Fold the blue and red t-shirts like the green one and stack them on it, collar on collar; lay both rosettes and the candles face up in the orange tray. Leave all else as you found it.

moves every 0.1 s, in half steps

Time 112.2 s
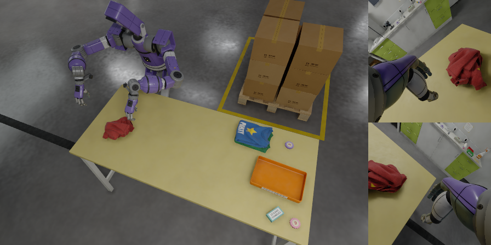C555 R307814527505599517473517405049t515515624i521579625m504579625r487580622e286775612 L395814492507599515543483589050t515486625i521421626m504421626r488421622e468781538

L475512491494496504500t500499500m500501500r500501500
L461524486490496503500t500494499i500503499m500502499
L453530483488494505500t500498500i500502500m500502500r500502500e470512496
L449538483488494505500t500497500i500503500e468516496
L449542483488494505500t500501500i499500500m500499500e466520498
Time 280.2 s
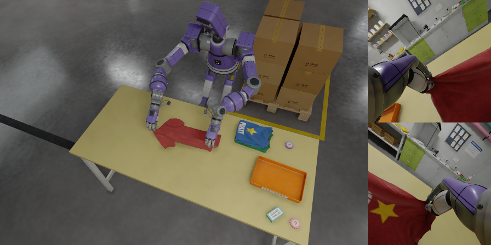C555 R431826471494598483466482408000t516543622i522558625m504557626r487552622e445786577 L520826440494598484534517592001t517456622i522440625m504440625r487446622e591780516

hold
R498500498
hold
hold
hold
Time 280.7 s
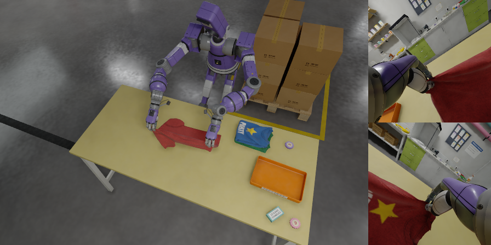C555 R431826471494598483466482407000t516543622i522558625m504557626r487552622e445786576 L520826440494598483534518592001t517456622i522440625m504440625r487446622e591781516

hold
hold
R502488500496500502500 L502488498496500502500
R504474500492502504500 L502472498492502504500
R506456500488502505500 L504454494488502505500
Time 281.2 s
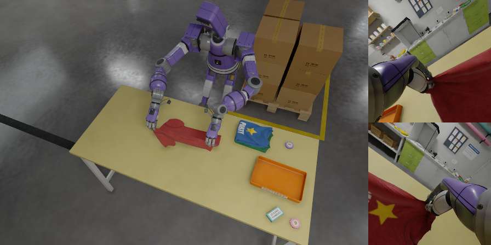C555 R431823471492598480466478409000t516543622i522558625m504557626r487552622e444786578 L520823439492598480534522591001t517456622i522440626m504440625r487446622e593780516

R506444498486502505500 L506444492486502505500
R508438496484502505500 L505438490484502507500
R508440498482504507500 L505438490482502507500
R506440498482504507500 L503442488482504507500
R504440496482502507500 L503440486482502507500e516482501
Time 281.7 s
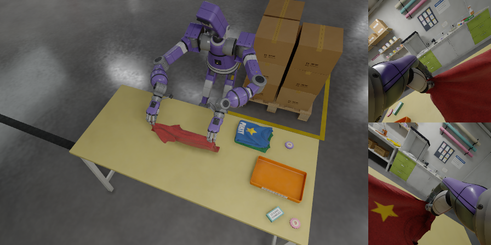C555 R433807470486593465465463414000t516543622i522558626m504558626r487552622e440784581 L521807436486593465535537586001t517456622i522440626m504440625r487446622e598777516

R504440496484502507500 L501440488484502507500
R504440496484500507500 L499440486484502507500
R502442496482500507500e490486507 L497444486484500507500
R498442494482500507500r500499500 L495442486482500507500
R494442492484500507500 L493442486482500507500
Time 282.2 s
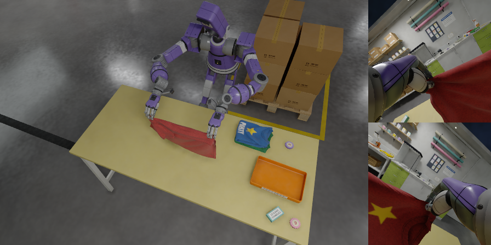C555 R433791468480585451468447421000t516543622i522558626m504558626r487551622e438781583 L520791432480585451532552579001t517456622i522440626m504440625r487446622e600773516

R495442488484500507500 L493442482482500507500
R495444484482500507500 L493444480484500507500
R493446480484500507500 L493446480484500507500e490484497
R489446475484500507500 L491446477484500507500
R490448473484500507500 L489446477484500507500
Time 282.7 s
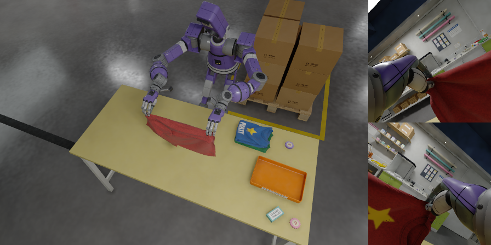C555 R431776462475575439472434430000t516544622i522558626m504558626r487551622e440779581 L517776426475576440529565570001t517456622i522440626m504440625r487446622e597770516

R490450471484500507500 L489448475484500507500
R488450471484500505500 L492450473484500507500
R489458475488500505500 L491460477486500505500
R493470484492500504500 L493472484490500503500
R496486492494500502500 L496486492
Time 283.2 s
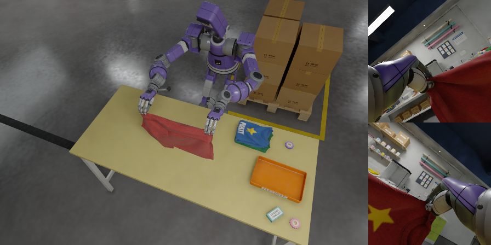C555 R428765456472568432475426437000t516544622i522559626m504558626r487551622e444775576 L515766420472567432526574562001t517455622i522440626m504440625r487446622e592768515

L500494498
hold
L500500500
R500500500
R502502502 L502504502
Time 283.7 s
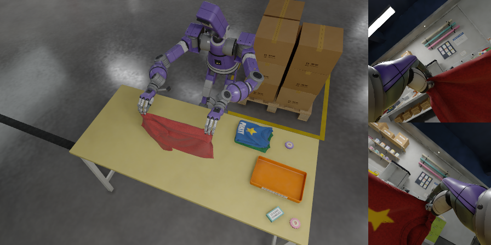C555 R428765456472567431475426438000t516544622i522559626m504558626r487551622e444775575 L515765420472567431526574562001t517455622i522440626m504440625r487446622e591768515

R505510510502500500500 L505510510
R509518521 L509518521502498498500
R512528531504500498500e476516529 L512528533504500498500
R514534537506500496500 L514532539506500498500
R514538541506500496500 L518538539506500498500e544510507
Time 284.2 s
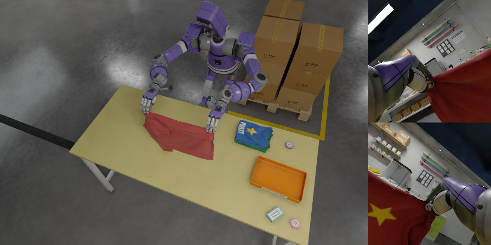C555 R431772463473570433474428436000t516544622i522559626m504558626r487551622e440779581 L518772427473569433526572564001t517455622i522440626m504440625r487446622e598772516

R516538539506500498500 L516536539506500498500e538508506
R516536539506500498500 L516538539506500496500
R518538539506500498500 L516540539508500496500
R516536539506500496500 L516536537
R516538539506500496500 L516538539506500498500
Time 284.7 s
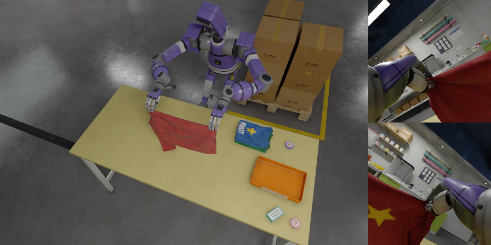C555 R435782473474573437472432432000t516544622i522559626m504558626r487551622e435785589 L522782438474573437527568568001t517455622i522440626m504440625r487446622e608776518

R516538539506500496500 L516538539506500496500
R516538537506500498500 L516536537506500496500
R514538537506500498500 L514538537506500498500
R516538539508500496500 L516538539506500498500
R516538539e486506529 L516538539506500496500e527506512
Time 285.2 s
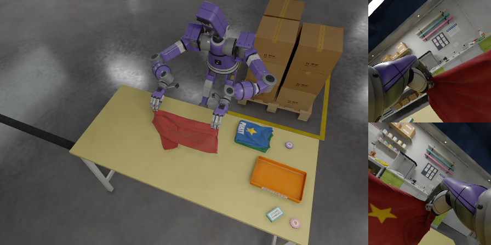C555 R440792484476577441470436429000t516544622i522559626m504558626r487551622e432790597 L527792448476577441529564571001t517456622i522440626m504440625r487446622e615780521

R516538537506500498500t503525487 L516538537506500496500
R514540537506500498500 L514538537506500498500
R516540537506500496500 L514540537508500498500
R516540539506500496500 L516540537506500496500
R516538537508500498500 L516538537506500496500
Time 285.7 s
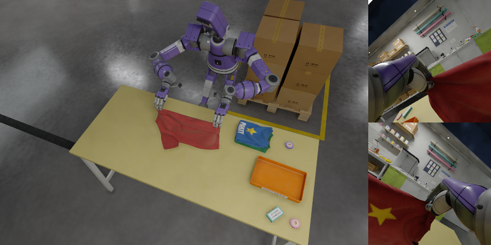C555 R444802494477580445469441426000t516544622i522558626m504558626r487551622e429793605 L531802458478580445530559575001t517456622i522440626m504440625r487446622e621783524

R514540537508500498500 L516540539506500498500
R514538535506500496500 L514540537506500498500
R514540535506500496500 L514540535506500498500e519504511
R516540537506500498500 L514540537506502496500
R516540537506500498500 L514540537506500496500
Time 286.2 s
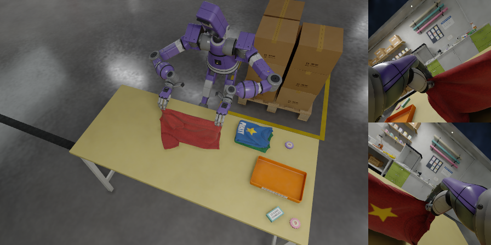C555 R448813504479584450468445423000t516544622i522558626m504558626r487551622e428796612 L535813468479584449532555577001t517456622i522440626m504440625r487446622e627785527

R514540537506500496500 L514540535506500496500
R514542535506500496500 L514540535506500498500
R514542537506500498500e497502524 L516542537508500498500
R516540537506500498500 L516542537506500498500
R514538537506500498500 L514540537506500496500
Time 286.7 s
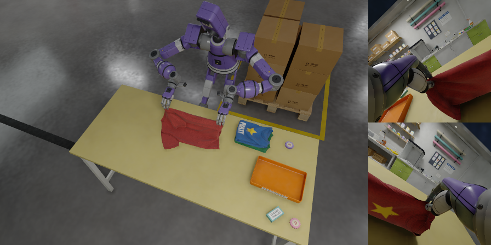C555 R452824513481587454467450420000t516544622i522558626m504558626r487551622e427798619 L539824478481587454533550580001t517456622i522440626m504440625r487446622e631789531

R514540535506500498500 L514540537506500496500
R516540537506500496500 L516540537506500498500
R516540537506500496500 L516540535504500498500
R516540537506500498500 L516540537506500498500
R514540537504500498500 L514540537506500498500e511506511
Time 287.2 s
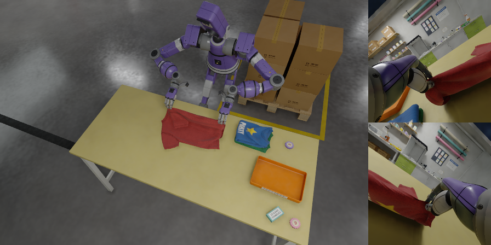C555 R456834523483589458466455418000t516544622i522558626m504558626r487551622e428800625 L543834488482589458533545583001t517456622i522440626m504440625r487446622e634792535

R514540537504500498500 L514540537504500498500e509506511
R514540537504500498500 L516540537504500496500
R516540537504500498500 L516540537504500496500
R516540537506500498500 L516540537504500498500
R516540537506500498500 L514540537504500498500
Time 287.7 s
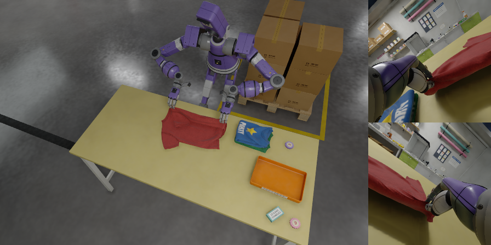C555 R460845533484591462465459416000t516544622i522558626m504558626r487551622e429802631 L547845497484591461534542584001t517456622i522440626m504440625r487446622e637795538

R516540537504500498500 L514538539506500498500
R516540539504500498500e501502518 L516540539
R516538537504500498500 L516540537504500498500
R514536533504500498500 L514538535504500498500
R510530527 L510530529
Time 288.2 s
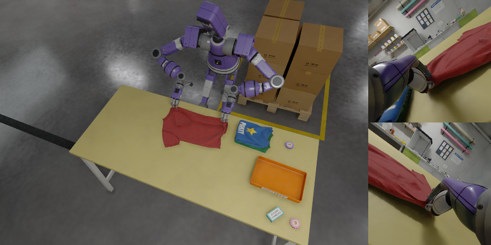C555 R464855543485593465465462415000t516544622i522558626m504558626r487551622e429804636 L551855507486592465535538586001t517456622i522440626m504440625r487446622e639798542

R507520518 L507518518502500500500
R503510510 L504508508
hold
hold
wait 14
R500500502t502521490i498483493m501490495r500501500 L502500502t501479490i498518493m500508497
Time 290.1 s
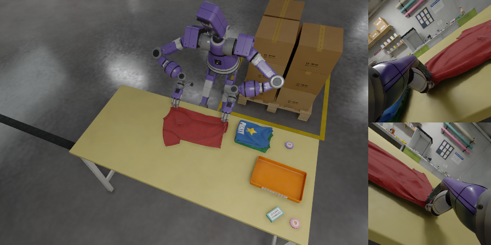C555 R464857545485593465465462414000t516544622i522558626m504558626r487551622e430804637 L551857509485593465535538586001t517456622i521440626m504440625r487446622e640799543

Rt500507497i499491497m500496497r500505500 Lt500486494i499514495m500507498r500499500
R500500502t499494501i499499499m500500499r500507500 L502500502t499499499i500507498m500503499r500497500
R500500502t499491502i500501500m500502500r500507500 Lt498508502i501501500m500501500r500495500
Rt499491502i500501500m500502500 Lt498509502
Rm500501500 Lt498508502
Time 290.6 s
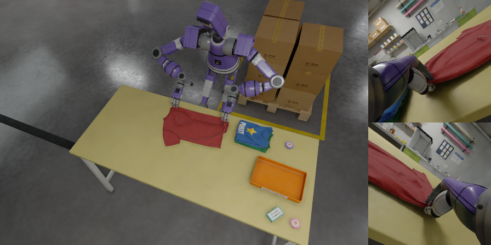C555 R464857545485593465465462414010t515535624i521559625m504559625r487559622e430804638 L552857509485593465535537586008t515465624i521441626m504441625r487441622e640799543

Rt500496500i500502500m500502500r500503500 Lt499506501i500498500m501498500r500498500
Rt500498500i500503500m500502500 Lt500503500i500497500r500497500
R502498502m500502500r500503500 L502500502t500500499i500498500r500498500
Rt500497500i500503500m500503500r500503500 Lt500502500i500496500m500496500r500496500
R500500504t500498500 L502500502t500501500i500498500m500498500r500498500
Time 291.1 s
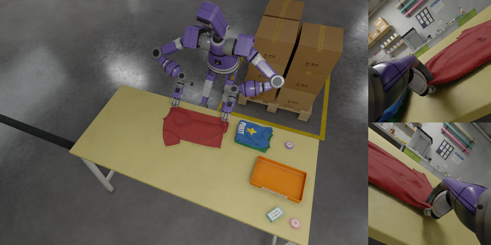C555 R465857545485593465465462414017t515531624i521563625m504563625r487563622e430804638 L552857510485593465535537586017t515469625i521437626m504437625r487437622e640799543

Rt500496500i500504500m500505500r500504500 Lt500505500i500496500m500495500r500495500
R500500502t500498500i500502500m500502500r500502500 L502500502t500502500i500499500m500499500r500499500
R502500502t500495500i500505500m500505500r500505500 Lt500505500i500495500m500495500r500495500
L502498502
R500500502
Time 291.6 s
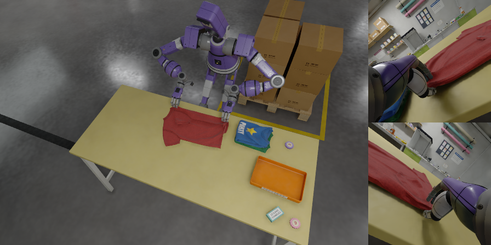C555 R465857546485593465465462414028t514525624i521568625m504569625r487569622e430804638 L552857510485593465535537586028t515474625i521432626m504432625r487431622e641799543

L500500500
hold
Rt501498500i500502500m500502500r500502500 Lt500502500i500499500m500499500r500499500
Rt501497500 Lt500503500i500498500m500497500r500498500
R500498502i500502500 L502498502t500502500m500499500r500499500
R500486502504500498500t500498500i500502500m500502500r500502499 L504486502504500498500t500503500i500497500m500497500r500497500
R496472502510500497500t500498500i500502500m500502500r500503499 L504472498508500496500t500502500m500499500r500498500e505474490
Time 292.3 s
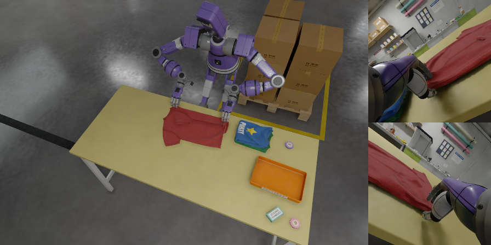C555 R465856546486593466465463414034t515522624i521571625m504571625r487572622e429803638 L553856510486593466535536586033t515477625i521429626m504429626r487429622e641798544

R492456502514500493500t500497500i500503500m500503500r500503500 L506454494514500493500t500503500i500497500m500497500r500497499
R490442499519500491500 L508442492519500491500
R488436497521500491500 L509436490521500491500
R484438495520500493500 L509438484521500491500
R477440489520498493500 L507440476521502491500
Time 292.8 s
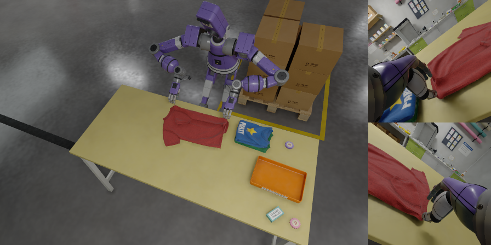C555 R462842547492598481462480410040t515519624i521574625m504574625r487575622e425794636 L555842509493598481537520591039t514480625i522426626m504426626r487426621e643788541

R473444480521498491500 L504444468521502491500
R470446472521498491500 L500448460520502493500
R470454468518498493500e494478464 L499454456518502493500
R466458464516498493500 L497458450516502493500
R464462460514498493500 L495462448514502495500
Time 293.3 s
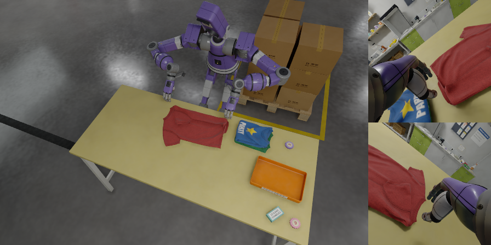C555 R454829540499600498464498407040t515519624i521574625m504574625r487575622e423787628 L555829499499600498540502592039t514480625i522426626m504426626r487426621e640781536

R462464458512498495500 L493466446512502495500e473482474
R462470458510498497500 L493470446510502495500
R468478464508498496500 L495478454508502496500
R478486473506498498500 L496484466506500498500
R489492487504500500500 L499492482504500498500
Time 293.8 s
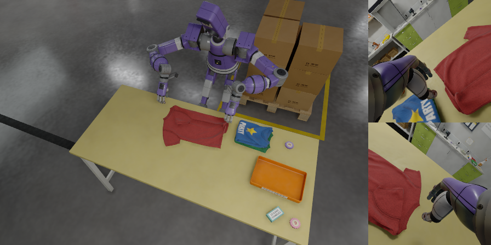C555 R446822531503600508466508406040t515519624i521574625m504574625r487575622e424786619 L554822487503600508541492591039t514480625i522426626m504426626r487426621e634778531

R496496496
R500500500500500500500
hold
B501500500
B507504500
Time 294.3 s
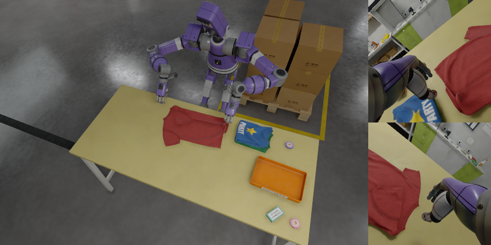C555 R445821530503600508466509407040t515519624i521574625m504574625r487575622e424786618 L554821486503600508541491591039t514480625i522426626m504426626r487426621e633777530

B517511500
B529519500
B540526501
B548531501
B552534501
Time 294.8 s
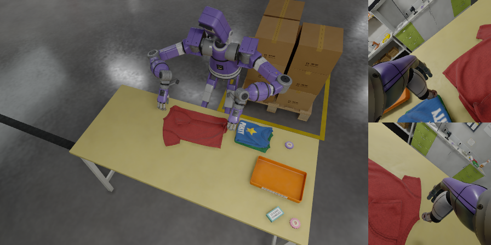C555 R449821512503600508466509406040t515519624i521574625m504574625r487575622e427786599 L558821467503600508541491591039t514480625i522426626m504426626r487426621e637777512

B552534500
B548531500
B541526500
B532521501
B521514501
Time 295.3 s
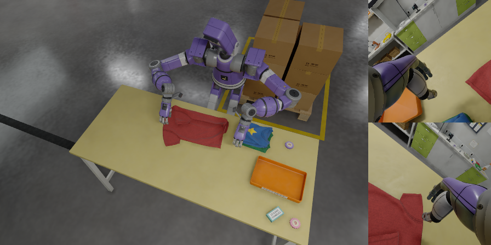C555 R454822483503600509466509406040t515519624i521574625m504574625r487575622e433786571 L563822439503600509541491591039t514480625i522426626m504426626r487426621e642777484

hold
hold
hold
hold
hold
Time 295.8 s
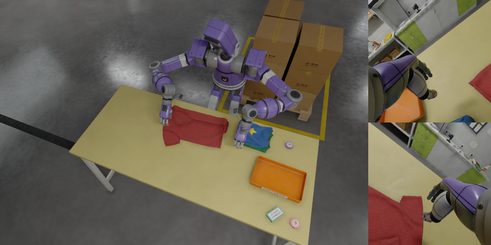C555 R455821482503600508466509406040t515519624i521574625m504574625r487575622e433786569 L563821438503600508541491591039t514480625i522426626m504426626r487426621e643777482

hold
hold
hold
R498500496498494500500 L494500504500506500500
R499502490498488500500t500501500i500499500m500499500 L488502505498514502500
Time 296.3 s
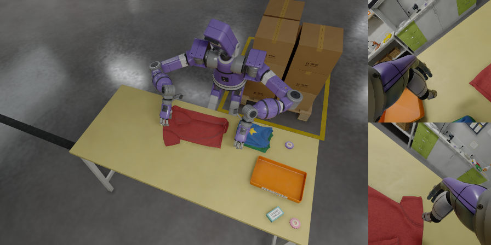C555 R455821481503600508467508406040t515519624i521574625m504574625r487575622e433786569 L563821438504600508542491590039t514480625i522426626m504426626r487426621e643778482

R497504488498480502500 L481504511496522502500
R495506484496474502500t500502500r500499500 L477508515496528502500t501500500i499501500
R495508482494472502500t500501500 L475510515496532502500
R495512482494472500500i500499500 L475512515496534502500t500499500i500501500m500501500r500501500
R495512484496472500500 L477512515498532504500t500499500
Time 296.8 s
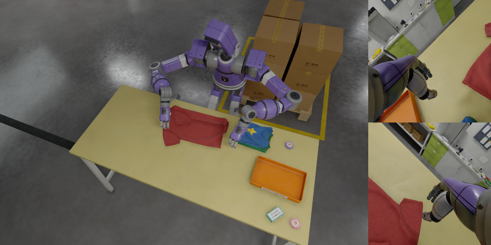C555 R454823477500600505489505401037t515521624i521573625m504573625r487574622e433787569 L558823441504600504563495577039t515480625i521427626m504426626r487426621e643779482

R495514484496470500500 L475512515498532504500
R495514484496470500500 L477514513498532504500
R495516484496470500500 L477518515498532504500
R495516484496472500500 L477518513498532502500
R497518484496472500500i500499500r500499500 L477518515498532502500i500501500
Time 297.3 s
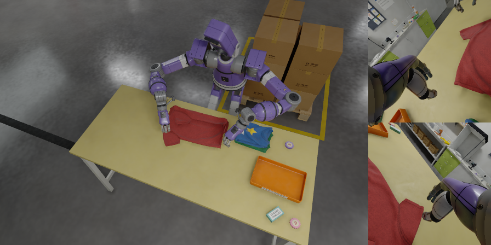C555 R452827472500600502516502401037t515521624i521573625m504573625r487574622e434789567 L551827444502600501583498555037t515479625i521427626m504427626r487427621e642781482

R495520486498472500500i500499500m500499500 L477518515500532502500
R495520488498472500500i499500500 L479520513500532502500
R497522488498470500500i500501500 L479520513500532502500e488504493
R497522488500470500500 L481522513500532502500e484502491
R497522488500470500500 L481522513500532502500
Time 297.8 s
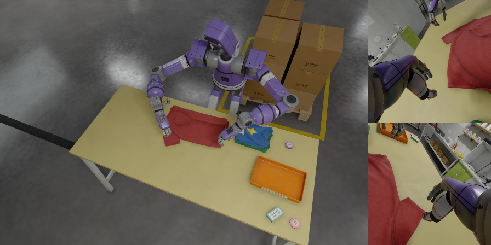C555 R451833469500600500541500409037t515521624i521573625m504572625r487573622e436792563 L546832448500600500596500529037t515479625i521428626m504427626r487427621e638783480

R495522488500472500500 L479524513500532500500
R497526488500472500500 L481524513500532500500
R497528490500470500500 L481528513500532500500
R497530490500470500500 L483530513500532500500
R497534490500470500500 L481534513500534500500
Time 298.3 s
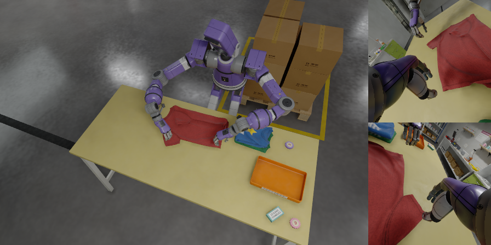C555 R450839466500600500564500423037t515521624i521573625m504572625r487573622e440795555 L541840451500600500600500499037t515479625i521428626m504427626r487427621e633787478

R497536490500472500500 L483534511500532500500
R497538490500470500500 L483538513500532500500
R495538490500470502500 L483540513500532500500
R496538492500472502500 L485540513500532500500
R498532494500476500500 L489534511500526500500
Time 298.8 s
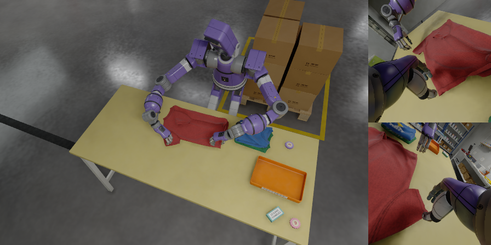C555 R449849463500600500582500443037t515521624i521573625m504572625r487573622e446797545 L536849455500600500596500470037t515479625i521428626m504427626r487427621e625793476

R500524496500482500500 L492522508500518500500
R500512498 L496512504500510500500
hold
hold
hold
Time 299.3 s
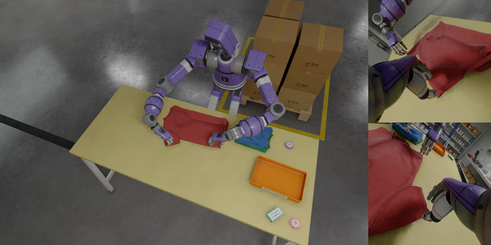C555 R449852463500600500586500449037t515521624i521573625m504572625r487573622e448798541 L535853456500600500592500462037t515479625i521428626m504427626r487427621e622795476

R500504500 L498504500
R500510502 L498508500
R500516502 L498514502
R502518504 L496518502
R502520504500498500500 L496522502
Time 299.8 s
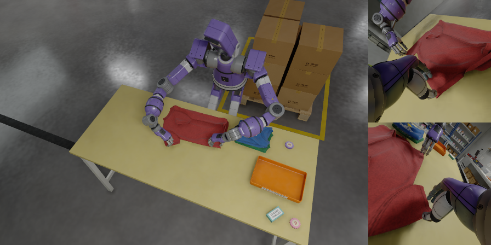C555 R450856463500600500586500449037t515521624i521573625m504572625r487573622e448799541 L534856456500600500592500462037t515479625i521428626m504427626r487427621e621796476

R502520504 L496522502
R502520504 L496520502e494502498
R502520504e500502502 L496518502
R500516504 L498514500
R500510502 L498512500
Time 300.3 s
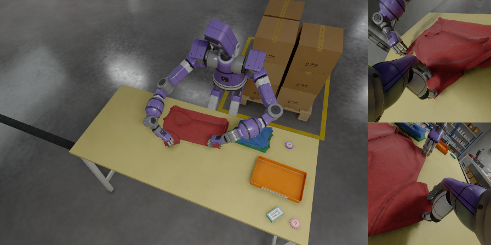C555 R450860464500600500587500450037t515521624i521573625m504572625r487573622e449800542 L534860456500600500593500462037t515479625i521428626m504427626r487427621e620798476

hold
Rt500502500i500497500m500498500r500498500 Lt500497500i500502500m500503500r500502500
Rt500505500r500494500 L498504502t500493499i500504499m500502499r500507500
R500504500t501515497i500492498m500496499 Lt501485497i499509498m500504499
R500504500t502526493i500486497m500493498r500495500 L496504502t502475493i499514496m500507498r500506500
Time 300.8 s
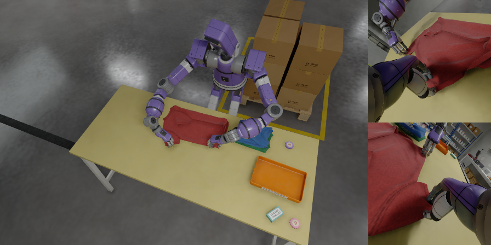C555 R450861464500600500587500450022t516530623i521567624m504569624r487567622e449800542 L533861457500600500593500462021t515469623i521435624m504431624r487433621e619798476

R502504498t503529489i499483495m500491497r500497500 L496504502t503474491i499515496m500508498
Rt502521492i499487496m500492498r500496500 L496502502t502480492i500512496m500508498r500504500
R502500498t501511496i500490497m500494499r500495500 L496500502t501488495i500510497m500506499r500504500
R502500498i500490497m500495500 L496500502i500511497m500505499r500504500
Rt501511495i500488496m501494499r500496500 L496500502t501488495i500512497m500505499r500503500
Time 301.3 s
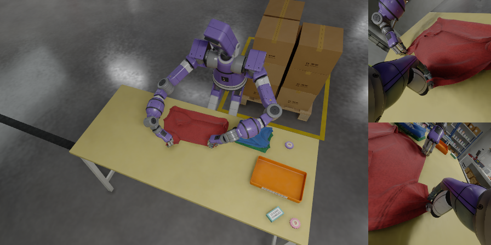C555 R450861464500600500587500450000t517546619i521560624m504560623r487561622e449801541 L532861457500600500593500462001t517456619i521441623m504439623r487439621e618798476

R502502500t501511495r500496500 L496500502t501486494i499513496m500506499r500503500
R502502500t501513495i499486496m500494499 L494502502t501485494i499514496m500506499r500503500
R502502498t501515493i499485495m500494498r500498500 Lt502483493i499515495m500507498r500503500
R502502498t501516493i499484495m500493498r500498500 L496502502t502482492i500516494m500507498r500503500
Rt502517492i499484494r500497500 L496502502t502481491i500517493m500508497r500503500
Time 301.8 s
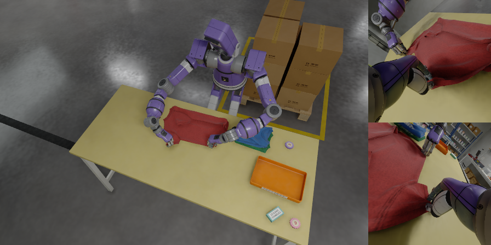C555 R451861464500600500587500450000t517545620i521559625m504558624r487557622e450801541 L531861458500600500593500462000t517456621i521442625m504442624r487444621e618798476

Rt502518492i499483494m500493498 L494504502t502480490i499517493
R502504498t502519491m500492497r500498500 L494504502r500502500
Ri498482493 Li498518493m501506498
Rt501520490m501492496r500498500 L498502500
Ri498481492 Lt502480490r500501500
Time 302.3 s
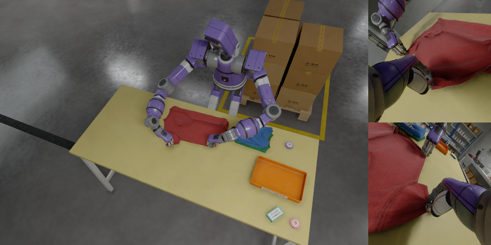C555 R451861463500600500587500450000t516545620i519559625m504557624r487553622e450801541 L530861458500600500593500462000t517455621i521442625m504445623r487446621e617799475

R500504500 Lt502479490i499518492m500506498
L500504500i498519492r500501500
Lr500501500
Lt502479490m501506497r500502500
Li501520492
hold
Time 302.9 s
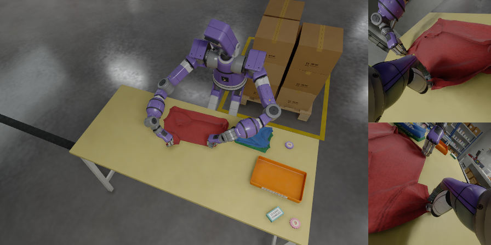C555 R451861464500600500587500450000t516545620i519559625m504557624r487553622e450801541 L530861458499600500593501462000t515454621i520441626m504445624r487448621e617799475

Lt504479489i500521491m501507497
hold
R500500502 L500502502
R502492506 L502498502498500500500
R505482514498500502500 L502492504496500500500
